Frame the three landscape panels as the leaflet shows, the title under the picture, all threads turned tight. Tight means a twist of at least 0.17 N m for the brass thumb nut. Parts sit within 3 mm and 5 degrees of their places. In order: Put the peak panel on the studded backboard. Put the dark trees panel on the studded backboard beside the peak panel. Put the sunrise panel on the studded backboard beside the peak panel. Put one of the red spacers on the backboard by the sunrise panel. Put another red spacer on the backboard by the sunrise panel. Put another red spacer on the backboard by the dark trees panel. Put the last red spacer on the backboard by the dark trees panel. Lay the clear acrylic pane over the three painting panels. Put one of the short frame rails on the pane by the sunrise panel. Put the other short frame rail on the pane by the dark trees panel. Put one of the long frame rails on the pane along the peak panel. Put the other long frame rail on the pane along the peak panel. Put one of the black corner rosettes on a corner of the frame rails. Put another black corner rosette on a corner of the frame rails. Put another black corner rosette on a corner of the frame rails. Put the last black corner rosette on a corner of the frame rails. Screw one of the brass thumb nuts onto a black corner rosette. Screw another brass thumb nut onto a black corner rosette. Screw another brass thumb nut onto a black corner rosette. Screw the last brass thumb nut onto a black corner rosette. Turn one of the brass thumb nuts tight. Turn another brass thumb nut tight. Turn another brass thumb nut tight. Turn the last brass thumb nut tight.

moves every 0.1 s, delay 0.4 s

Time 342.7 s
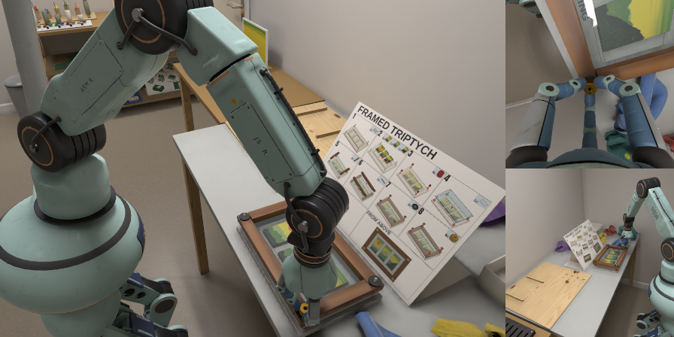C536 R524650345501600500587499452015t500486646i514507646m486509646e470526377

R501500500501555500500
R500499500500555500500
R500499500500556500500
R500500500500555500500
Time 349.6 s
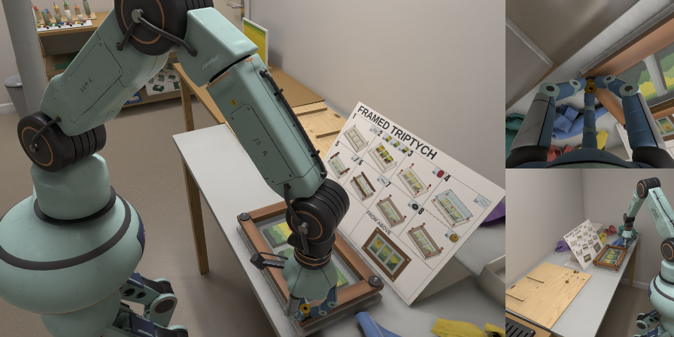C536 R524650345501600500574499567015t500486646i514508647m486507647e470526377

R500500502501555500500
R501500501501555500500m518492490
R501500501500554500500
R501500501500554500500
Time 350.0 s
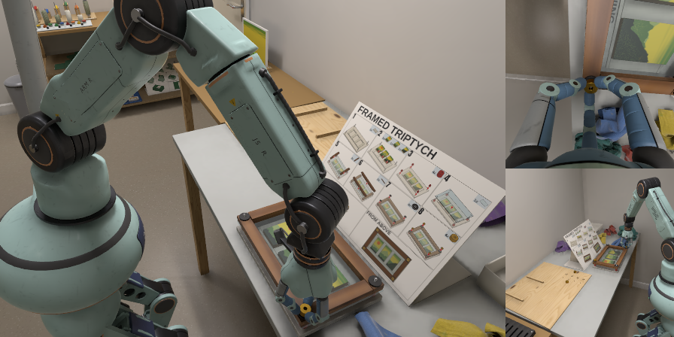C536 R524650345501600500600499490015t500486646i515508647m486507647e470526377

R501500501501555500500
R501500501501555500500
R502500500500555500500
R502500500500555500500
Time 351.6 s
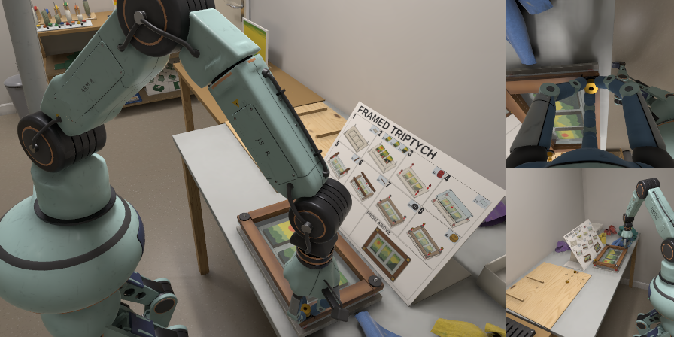C536 R525650345501600500403501526015t500486646i515508647m487508647e471527377

Rt500503499i495498498m505498498
Rt500499500i501500500m499501500
Rt500497500i503501500m497502500
Rt500495500i504502500m496502500
Rt500493500i504503500m495503500
Rt500495500i502502500m497502500
Rt500498500
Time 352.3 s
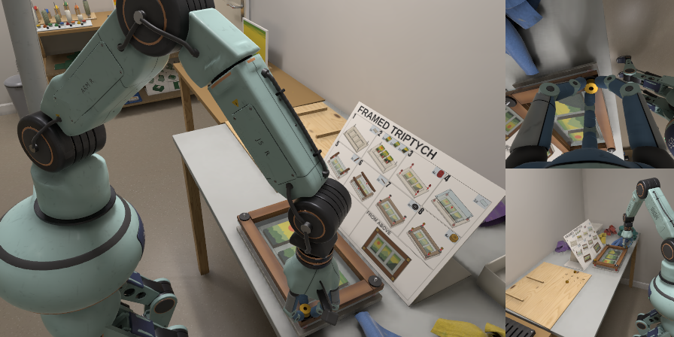C536 R525650345501600500406501535018t500485647i516509647m485508647e471527377

R500499500
R500494500
R500488500
R500488500
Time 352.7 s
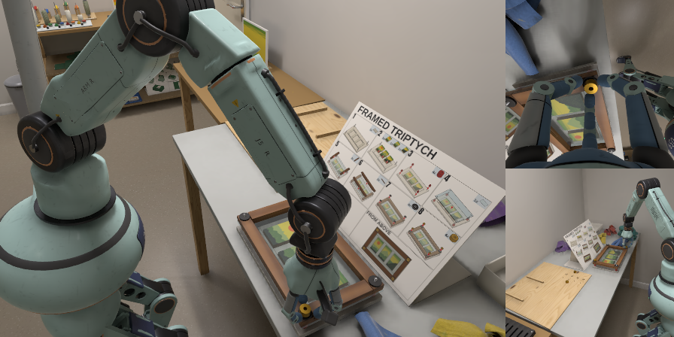C536 R525650345501600500406501535029t500478647i520511647m481511647e471527377

R500490500
hold
R500498500
hold
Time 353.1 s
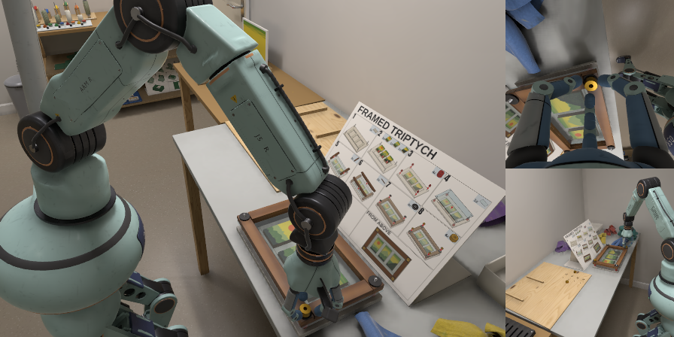C536 R525647345501600500406501535029t500478647i520511647m481511647e470525377

hold
R491496509500495500500t500497500i502501500m498501500
R481493519500489500500
R473492529500482500500
R470493536499476500500
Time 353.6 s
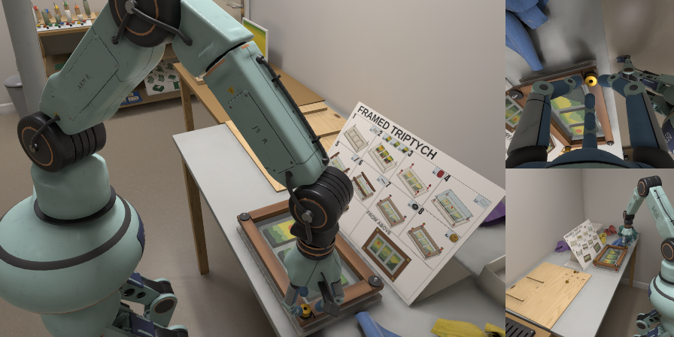C536 R525644345501600500406501535029t500478647i520511647m481511647e469524378

R470495541499473500500
R471497543500472500500
R473497545500472500500
R476498547499473501500
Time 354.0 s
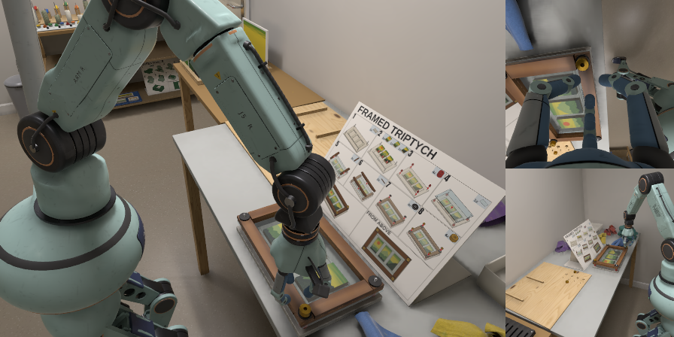C536 R517642352501600500402501519033t500475647i521512647m479512647e464518383

R480499548499473501500
R484499549500473501500
R488499551500473501500
R492500551500473500500
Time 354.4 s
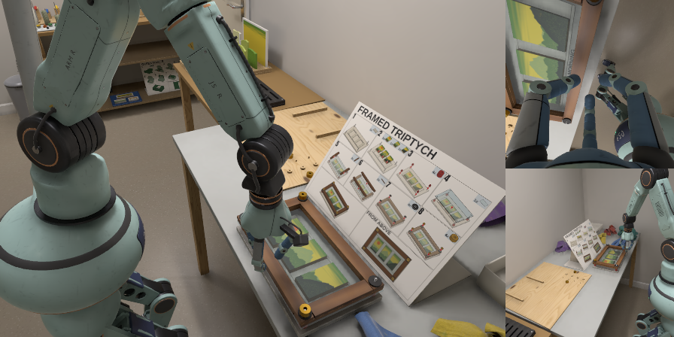C536 R505640371502600499403502478034t500475647i521513647m479512647e454510393

R497501551500473501500
R502502551499473501500
R507503552499472501500
R511504552500473501500
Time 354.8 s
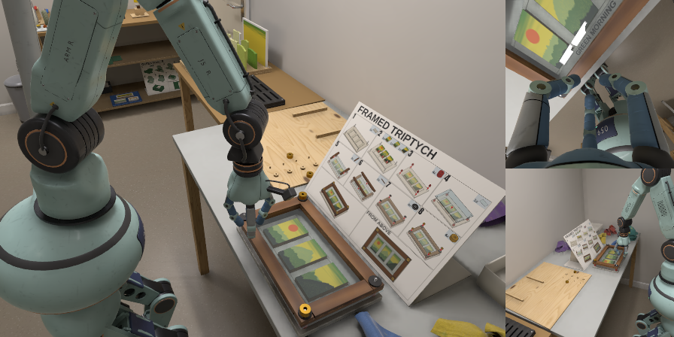C536 R497640393502600497420500440034t500475647i521513647m479512647e448506403

R516504550500473501500
R521505548500473501500
R525505545500473501500
R528506543499473501500
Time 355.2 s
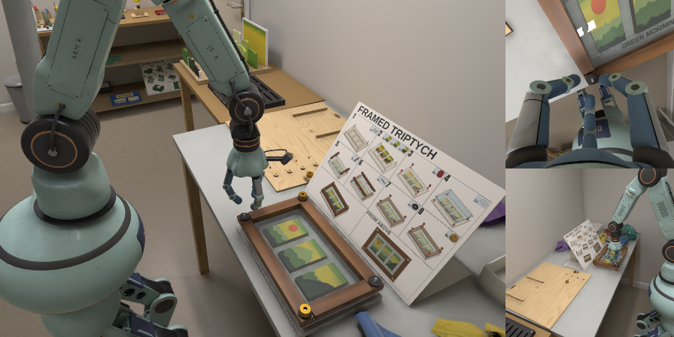C536 R497641415502600496452498412034t500475647i521513647m479512647e448506412

R531507541499473501500
R534508540500473501500
R537509537500472500500
R538510534499473500500
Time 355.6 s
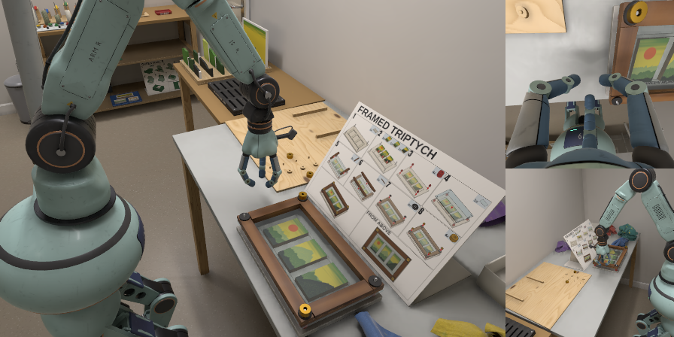C536 R506642437502600496492496400034t500475647i521513647m479512647e455512421

R537511530499475501500
R536512526499476501500
R533513521499478500500
R530515517499480500500
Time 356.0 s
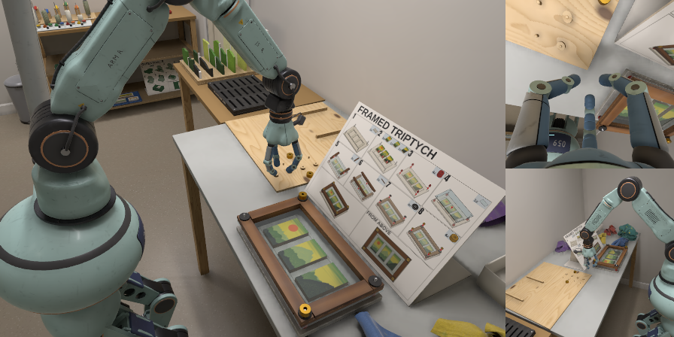C536 R520646454503600495533494406034t500475647i521512647m479512647e464522430

R522515512500486500500
R513514507500492500500
R506508502500496500500
R502503500
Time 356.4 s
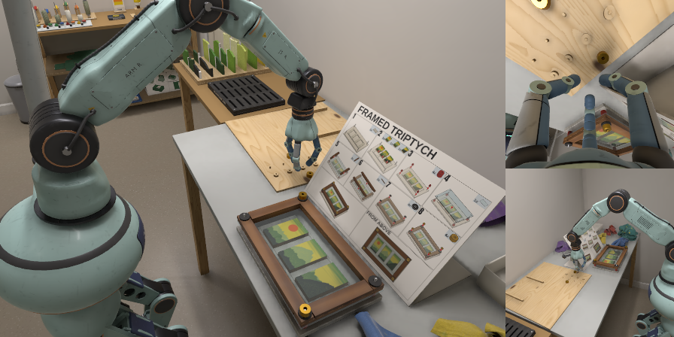C536 R536651466503600493565493424034t500475647i521512647m479512647e474536437

R500501500
hold
hold
hold
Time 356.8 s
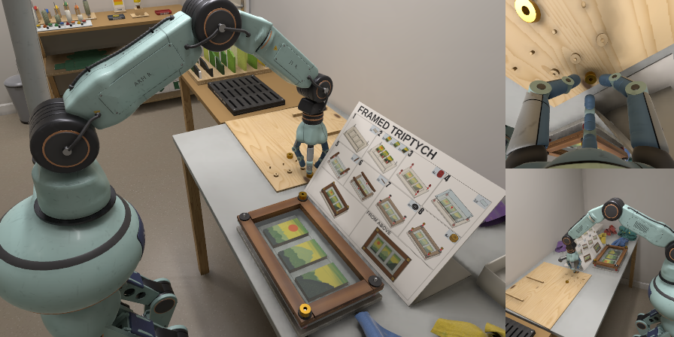C536 R543656469503600493576493435034t500475647i521513647m479512647e478545440

R501504500
R501508500
R500511500
R500512500500500499500
R500509500
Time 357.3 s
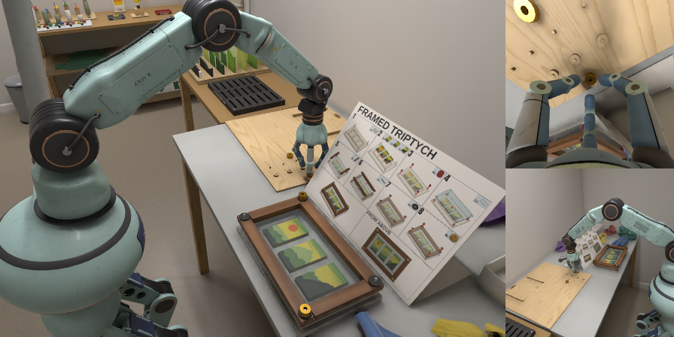C536 R543657469503600493576493435034t500475647i521513647m479512647e478545440

R500505500
hold
Ri500500499
hold
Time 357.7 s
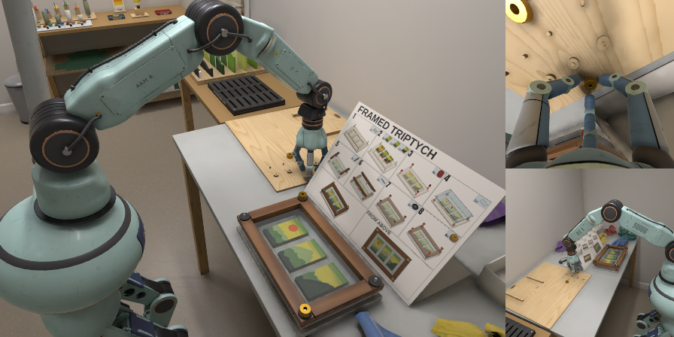C536 R543661469504600493576493435034t500475647i521513647m479512647e480547440

hold
Rt500504500i496498500m505497499
hold
Rt500504500i496498500m505497500
Rt500504500i496497500m504498500
Rt500504500i496497500m504498500
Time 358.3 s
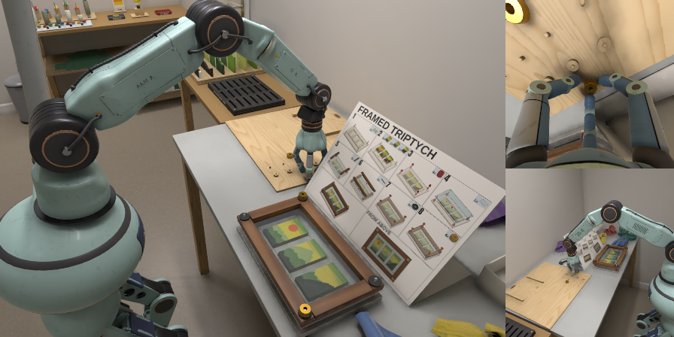C536 R543662470504600494576493435033t500476646i521512646m479512647e480548441

Rt500504500i496497500m505497500
Rt500504501i500501500m501500500
Rt500501500i498499499m502499499
Rt500505498i491495496m508495496
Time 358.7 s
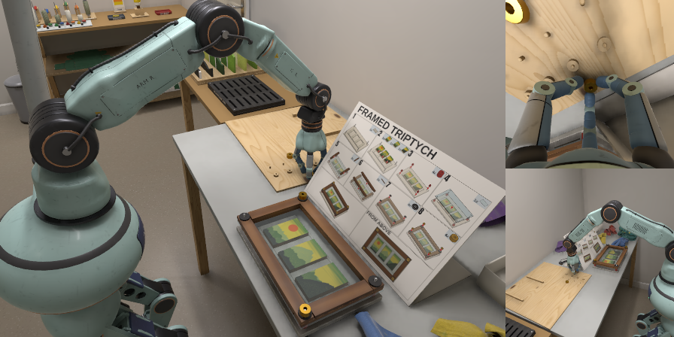C536 R543662469504600493576493435022t500481646i517510647m484509647e480548441

Rt500509495i485491492m514491492
Rt500512494i483490490m517490490
hold
R500498500
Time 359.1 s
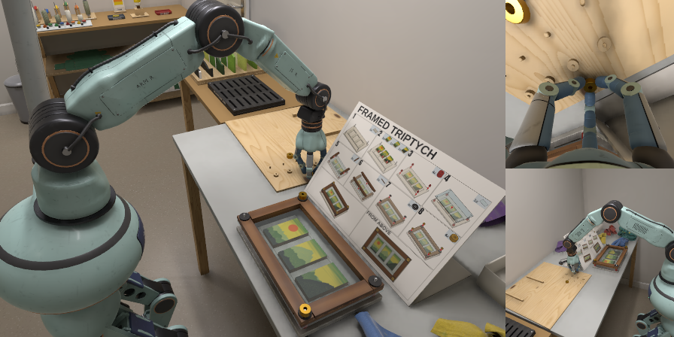C536 R543662469504600493576493435019t500483647i516509647m485509647e480548441

R500493500
R500491500t500511494i485492491
R500492500
R500494500
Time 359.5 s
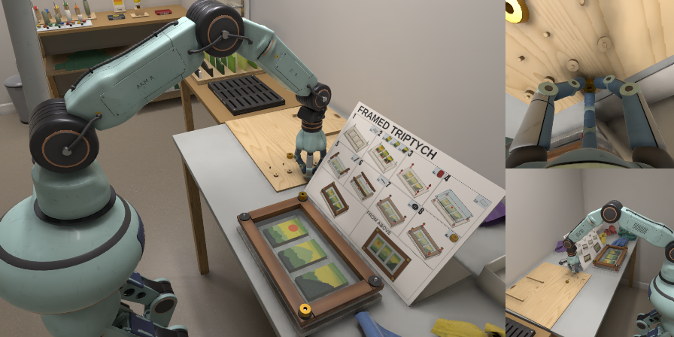C536 R543662469504600493576493435016t500484646i514507646m486508646e480548441

hold
R500499500
hold
hold
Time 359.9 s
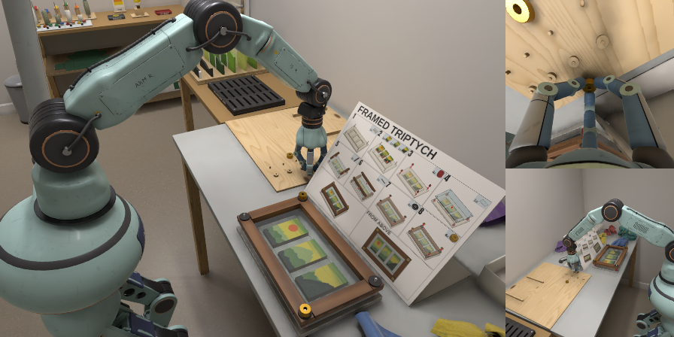C536 R543659469504600493576492435016t500484646i514507646m486508646e479546440

R496489500500494500500
R491476500500487500500
R486466498500477500500
R484462493499469500500
R488465479499464500500
R494470464499460500500
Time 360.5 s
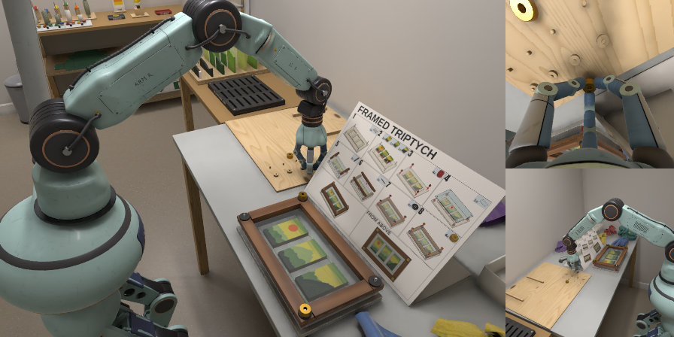C536 R543657469504600493578492438016t500484646i514507646m486508646e478544440

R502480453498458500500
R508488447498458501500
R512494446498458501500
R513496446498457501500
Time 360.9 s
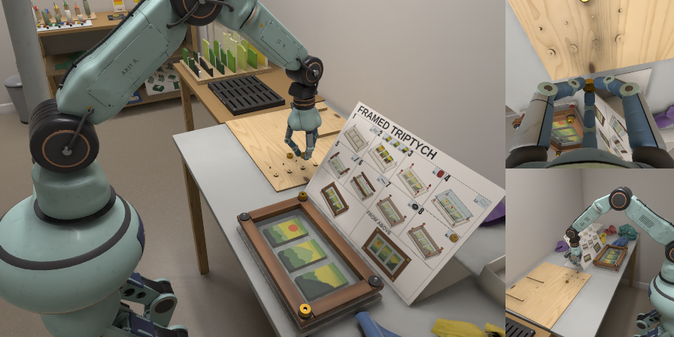C536 R537641465508600495597491477016t500484646i514507646m486508646e469529434

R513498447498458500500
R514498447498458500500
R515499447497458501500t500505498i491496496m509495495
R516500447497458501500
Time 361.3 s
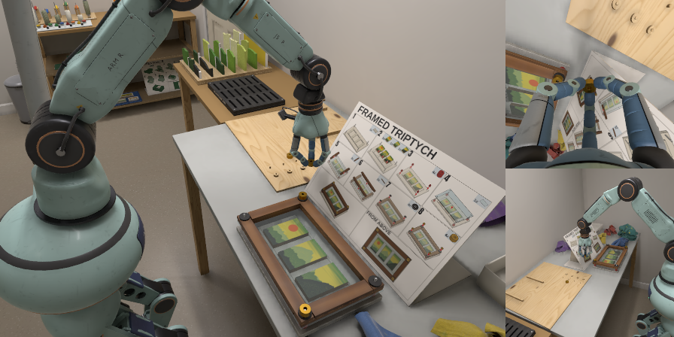C536 R539635443510600499592491539016t500484646i514507646m486508646e467521423

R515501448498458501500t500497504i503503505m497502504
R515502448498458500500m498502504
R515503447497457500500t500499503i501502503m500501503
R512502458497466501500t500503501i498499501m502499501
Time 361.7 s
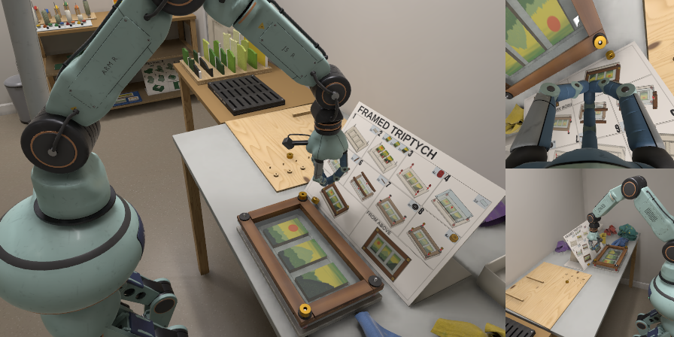C536 R545634419509600503550493586000t500491642i506502642m494503642e470522412

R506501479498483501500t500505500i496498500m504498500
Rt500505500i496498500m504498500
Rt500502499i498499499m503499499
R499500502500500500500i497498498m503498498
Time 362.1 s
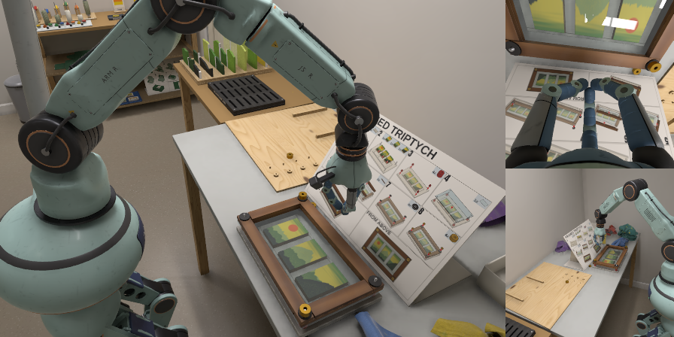C536 R552635397506600504489496599005t500488646i509505646m492504646e475527401

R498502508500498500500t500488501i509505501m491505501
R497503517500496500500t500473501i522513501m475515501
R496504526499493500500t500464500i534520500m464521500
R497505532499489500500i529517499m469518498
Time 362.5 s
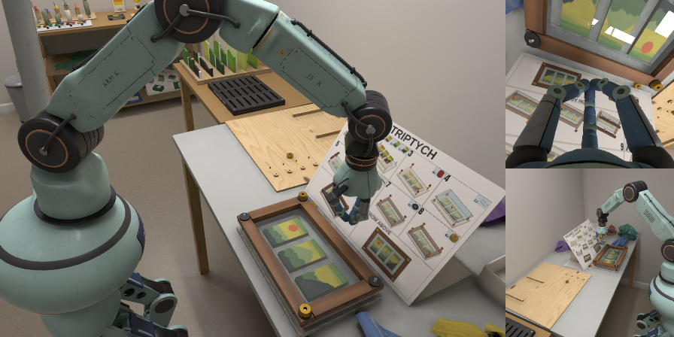C536 R553635391504600503474498597000t500492647i507504647m494504648e477529399

R497506534499488501500t500481498i520511498
R497507535499487501500
R496507535500487500500
R494508534500488500500i501501500
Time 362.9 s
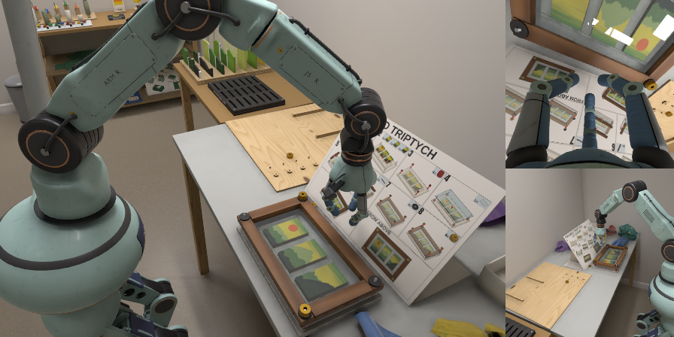C536 R552636398504600503468498595046t500467648i526515648m474515649e476528402

R492508529499489500500
R491508525499490501500
R491507522500491501500
R490507520500492500500
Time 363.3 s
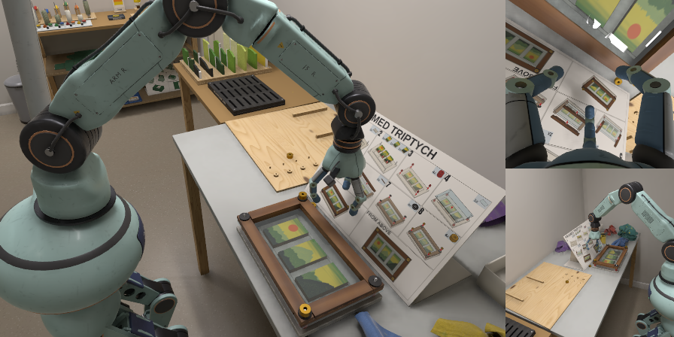C536 R551639413503600503450499587088t500448646i545525646m455526646e477529409

R491506516500493500500
R491506513500494500500
R492506510500495500500
R493505508500496501500
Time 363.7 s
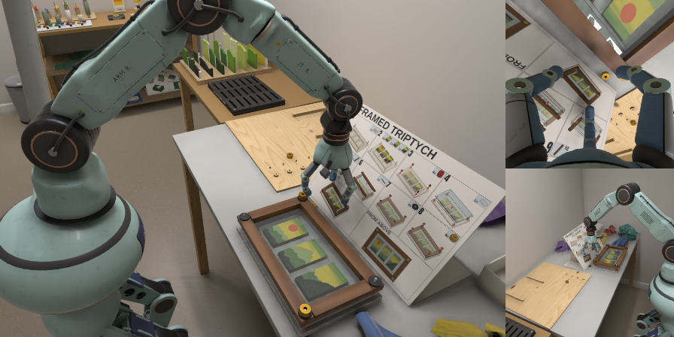C536 R547643425502600502438500578089t500448646i545526647m455526646e476529415

R493505507500496501500
R492506507500496500500
R492506507500496500500
R492506507499496500500
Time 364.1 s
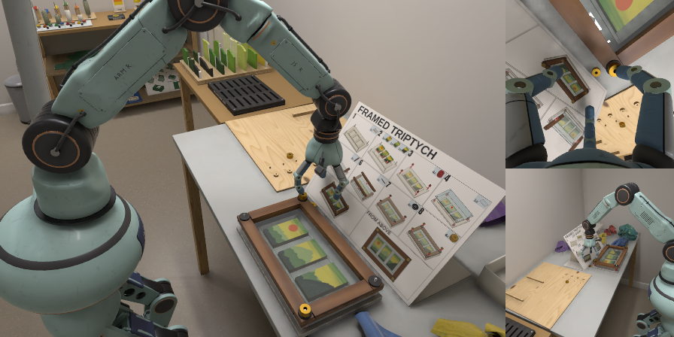C536 R543645431502600501430500572089t500448646i545526647m455526646e475529418

R492506506499496500500
R493506505500496500500
R492507505500496501500
R492508505500496501500
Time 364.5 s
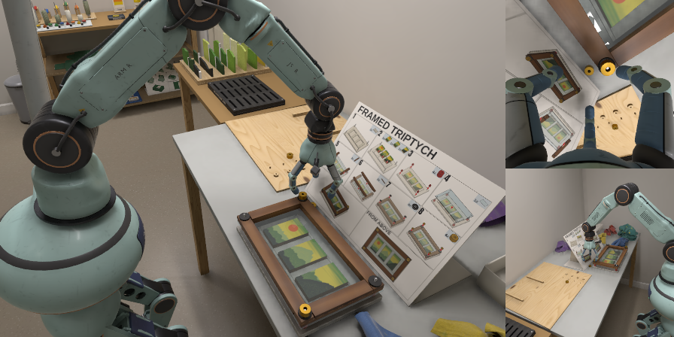C536 R540648434501600501426500567089t500448646i545526647m455526646e475529419

R493509504500495500500
R494510503500496500500
R496509502
R498508501500499500500
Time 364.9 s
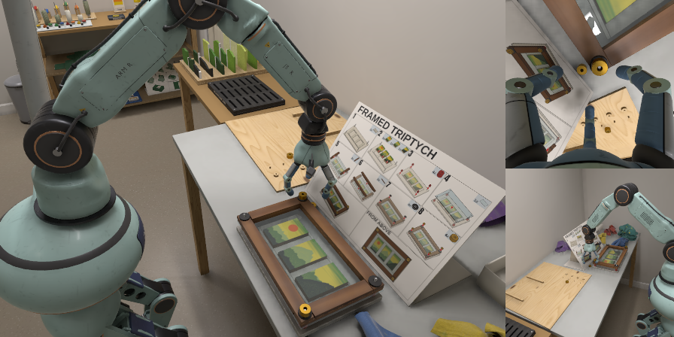C536 R536651437501600500422500563089t500448646i545526647m455526646e475529421

R499505500
R500502500
hold
hold
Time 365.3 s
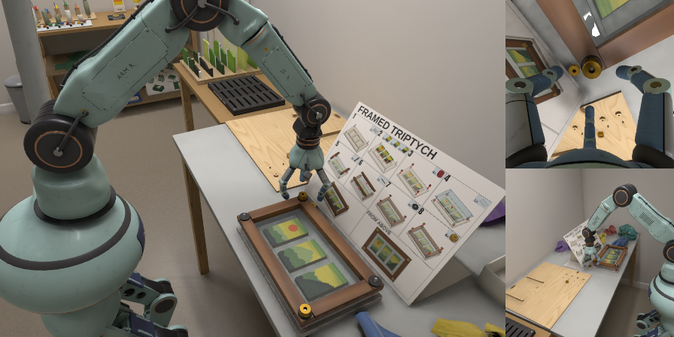C536 R534655438500600500419500559089t500448646i545526647m455526646e475530422

R500505500
R500511500
R500514500
R500513500
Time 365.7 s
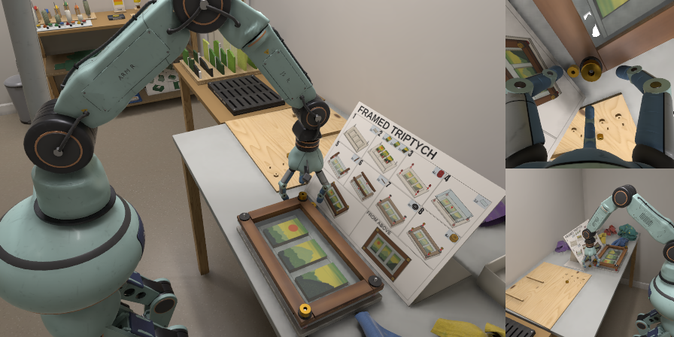C536 R534656438500600500419500558089t500448646i545526647m455526646e476531423

R500511500
R500510500
R500507500
R500504500
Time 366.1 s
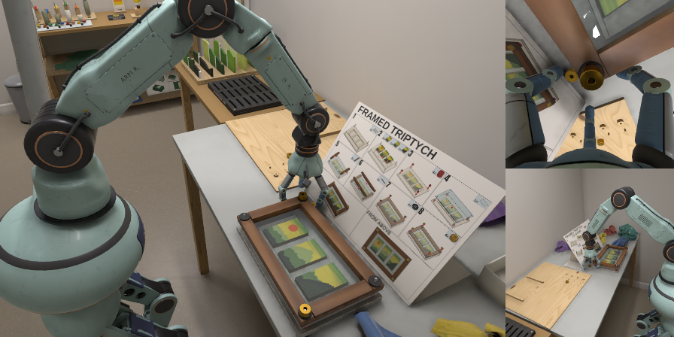C536 R534661438500600500419500558089t500448646i545526647m455526646e477533423

hold
hold
hold
R500500501t500512500i490494500m511494500
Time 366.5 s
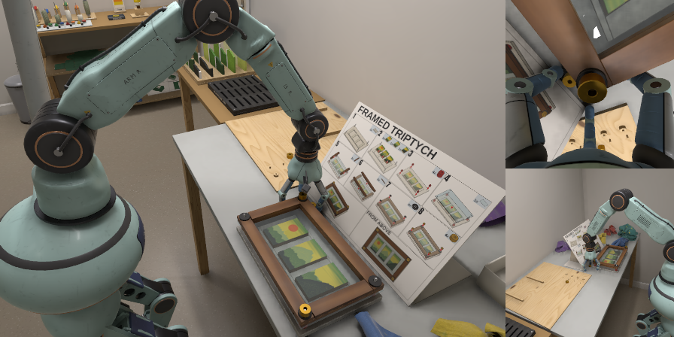C536 R534664438500600500419500558089t500448646i545526647m455526646e479536423

R500500502
R499500502t500512500i490494500m510494500
R499500502t500512500i489494500m510494500
R500500502t500512500i489494500m510494500
R500500502t500511500i489494500m510494500
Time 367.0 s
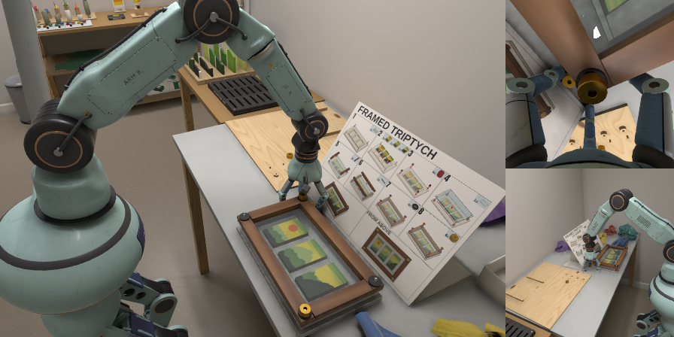C536 R534665438500600500419500558078t500454647i541523647m459524646e479536424

R499500502t500502499i497498499m503498499
R499500502t500507498i491495497m508495497
R499500502t500512496i486492494m514492494
R500500502t500514496i484491494m516491494
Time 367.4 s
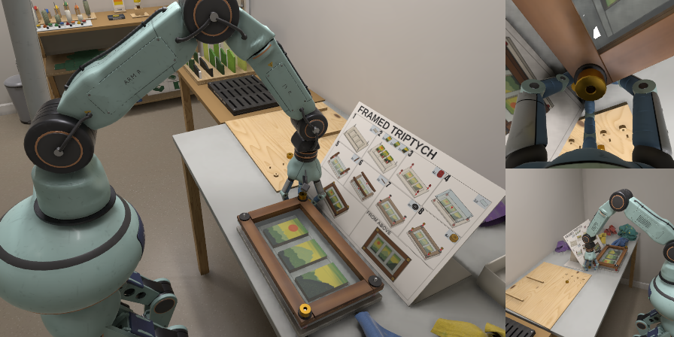C536 R533665439500600500419500558049t500469647i528516647m472517646e479536424

R500500502t500497501i502501502m497502502
R499500502t500493504i509505505m492504505
R499500502t500492504m490504505
R500500502t500497501m496501502
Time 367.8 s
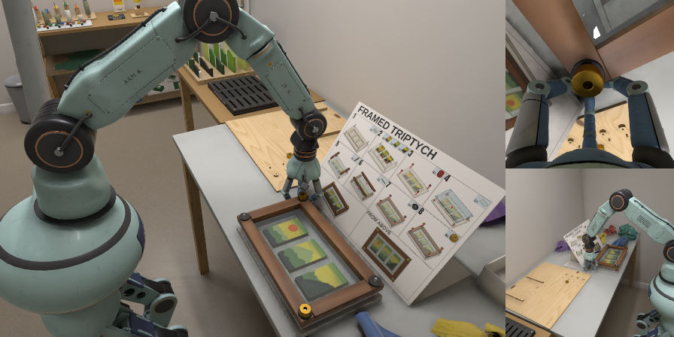C536 R533665440500600500419500558023t500479644i516509643m483510643e479536425

R500500503t500500499m499500500
R499501503t500501499
R499501502t500501500m501500500
R499500502
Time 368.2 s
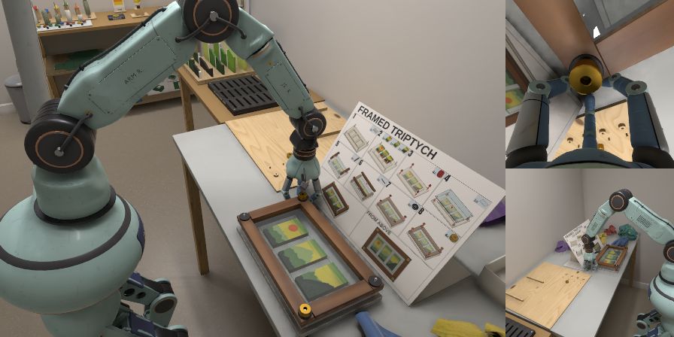C536 R533664441500600500419500558036t500473647i521512646m477514647e479536425

R499500502
R499500502
hold
hold
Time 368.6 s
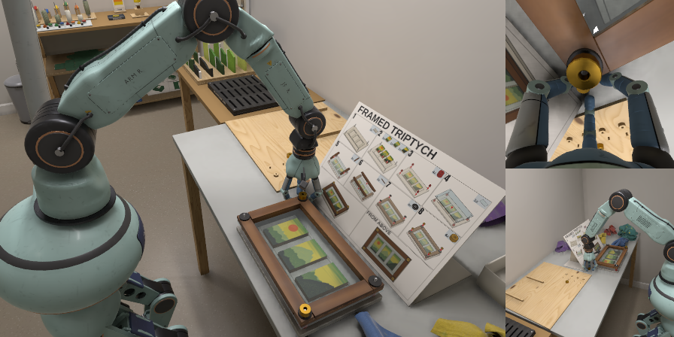C536 R533665442500600500419500558036t500474647i522512647m477513647e479536426

hold
R503500500
R506501499
R506501499
R505501499
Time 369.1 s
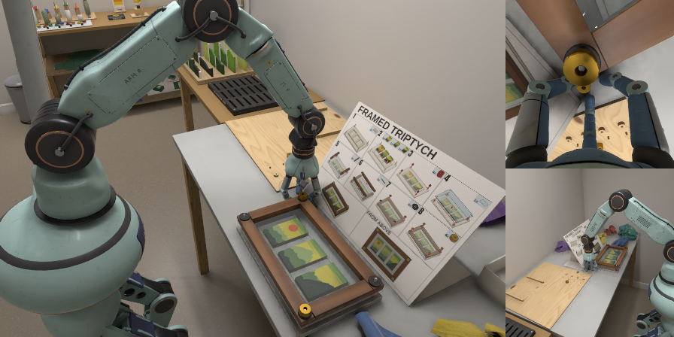C536 R532665443500600500419500558036t500474647i522512647m478513647e479536426

Rm499499500
R502501500
hold
hold
